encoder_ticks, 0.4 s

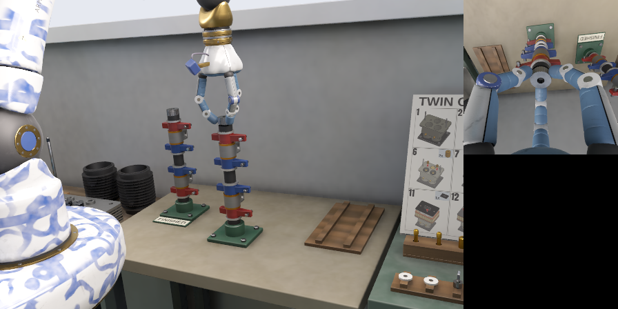R joints -22 21 -28 98 10 64 -80, 508 -3 1061, 0 -1 -100, 33 94 -1, 27, tips 0 -22 147, 19 10 147, -17 11 147. Torso joints 559. Base. Camera -173 -727 1268, 66 69 -28, 70 -71 -9
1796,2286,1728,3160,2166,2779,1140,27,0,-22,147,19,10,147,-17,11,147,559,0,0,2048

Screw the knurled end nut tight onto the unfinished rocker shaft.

1749,2297,1664,3161,2194,2783,1504,8,0,-2,137,-7,-4,131,6,-4,132,559,0,0,2048
